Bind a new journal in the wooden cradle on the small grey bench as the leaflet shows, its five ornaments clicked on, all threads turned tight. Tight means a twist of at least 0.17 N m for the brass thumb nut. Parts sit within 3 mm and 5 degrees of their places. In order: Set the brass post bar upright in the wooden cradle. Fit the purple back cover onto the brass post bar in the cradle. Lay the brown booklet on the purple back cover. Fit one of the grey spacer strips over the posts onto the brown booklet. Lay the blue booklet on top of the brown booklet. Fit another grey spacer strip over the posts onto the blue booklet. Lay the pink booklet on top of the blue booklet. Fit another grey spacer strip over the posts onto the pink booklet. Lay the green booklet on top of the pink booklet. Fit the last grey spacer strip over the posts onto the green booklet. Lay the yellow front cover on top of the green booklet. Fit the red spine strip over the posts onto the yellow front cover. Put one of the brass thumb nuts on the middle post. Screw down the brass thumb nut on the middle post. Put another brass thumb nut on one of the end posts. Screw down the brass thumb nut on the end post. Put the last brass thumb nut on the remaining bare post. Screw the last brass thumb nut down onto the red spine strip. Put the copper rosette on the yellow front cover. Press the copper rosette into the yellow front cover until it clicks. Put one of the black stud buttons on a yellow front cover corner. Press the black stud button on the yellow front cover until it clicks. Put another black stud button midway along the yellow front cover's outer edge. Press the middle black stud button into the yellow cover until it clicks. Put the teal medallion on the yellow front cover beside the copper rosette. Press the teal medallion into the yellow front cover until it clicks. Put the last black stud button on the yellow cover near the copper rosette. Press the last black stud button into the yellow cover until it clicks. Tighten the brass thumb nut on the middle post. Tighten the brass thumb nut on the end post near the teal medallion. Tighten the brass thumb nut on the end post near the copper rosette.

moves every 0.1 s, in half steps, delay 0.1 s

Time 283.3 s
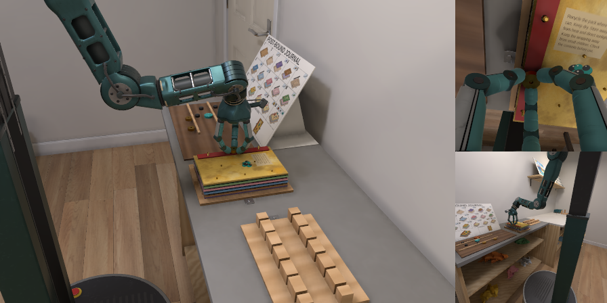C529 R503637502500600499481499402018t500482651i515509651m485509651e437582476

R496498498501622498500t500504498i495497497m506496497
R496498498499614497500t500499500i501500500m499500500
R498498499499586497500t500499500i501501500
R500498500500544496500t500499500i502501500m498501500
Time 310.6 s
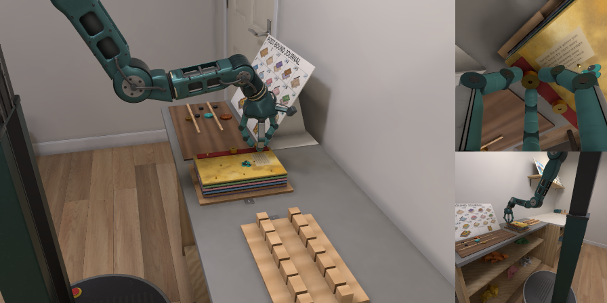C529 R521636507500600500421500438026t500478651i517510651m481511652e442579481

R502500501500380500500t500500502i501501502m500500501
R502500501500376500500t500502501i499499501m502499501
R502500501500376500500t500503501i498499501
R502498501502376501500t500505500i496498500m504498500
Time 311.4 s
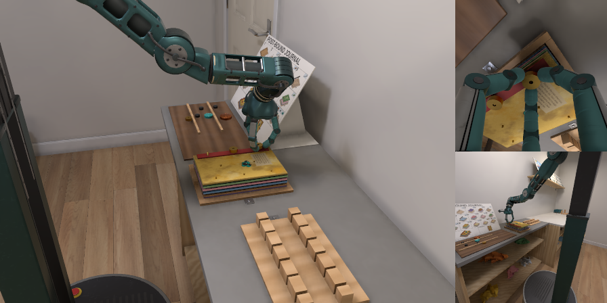C529 R521637507500600501559500419020t500482651i516509651m484509652e468562482

R500500500498592499500m514492492
R501498498500618500500t500511495m515492492
R500498500502624501500i486492492m515491491
R500500500501624498500t500513494i485491491m516490491
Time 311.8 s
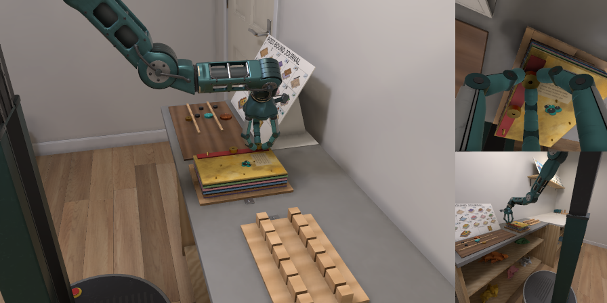C529 R521637507499600500500500400018t500482651i515508651m485509651e459570480

R500498500501624498500t500510495i488493493m513492493
R500498500501618498500t500504499i495497498m505497498
R500498500500612500500t500499500i501500500m499500500
R500498500500582500500t500499500i501501500
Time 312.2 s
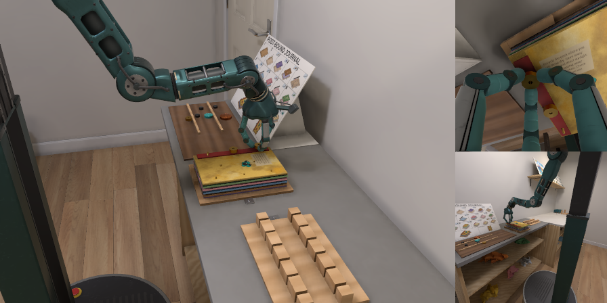C529 R521637507500600500424500435020t500482652i515509651m484509652e445578480

R502500501501540498500t500498500i502501500m499501500
Rt500498500m499501500
Rt500497500i503502500m498501499
R498500499i502501500m498501499
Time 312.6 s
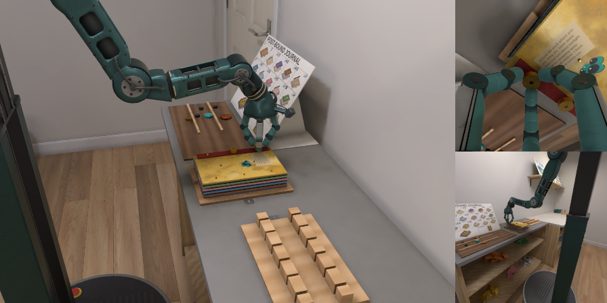C529 R521636507501600501409501458025t500479652i517510651m481511652e442579481

hold
Rt500498500i502501500
R500500500499474502500m499501501
R500502500499432502500t500498501i503502501m498501501
R500500500500400500500t500498501
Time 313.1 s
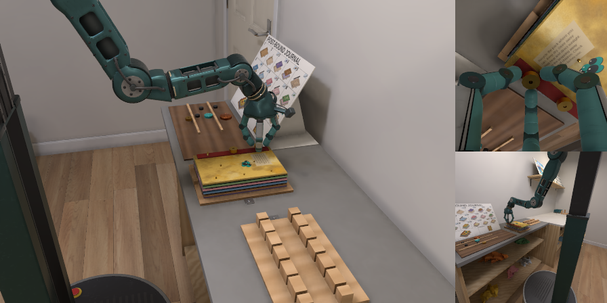C529 R521636507500600500412500452030t500476652i520511651m480512651e442579481

R500500500500386500500
R503500499500380500500t500504500i497498500m503498500
R504500502500376500500t500505500i496498500
R504498502503376499500t500505500i496498500m504498500
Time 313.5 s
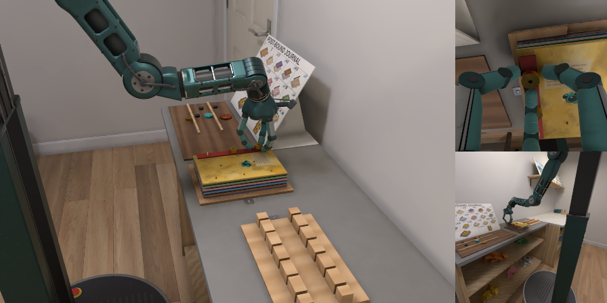C529 R521637507500600499471499404033t500476653i521512652m479512652e451575479

R502498501502376501500t500505500i496498500m504498500
R499498502502394501500i496498500m504498500
R499498502500440500500t500503499i498499499m502499499
R500500500500498500500t500507496i491495495m509495495
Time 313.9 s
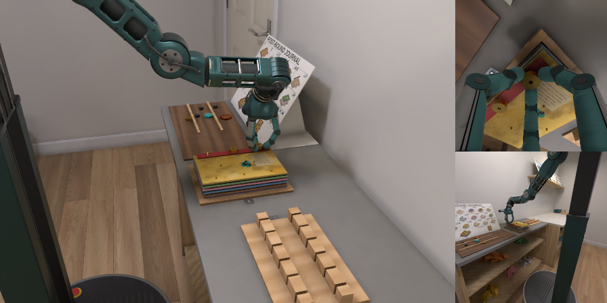C529 R521637507500600500552500415022t500481653i517510652m482510653e467563482

R501500498500562500500t500509495i488493493m513493493
R501500498500604500500i489494494
R499498497500622500500t500509495i489494494m512493493
R498498499500624500500t500511495i488493493m514492492
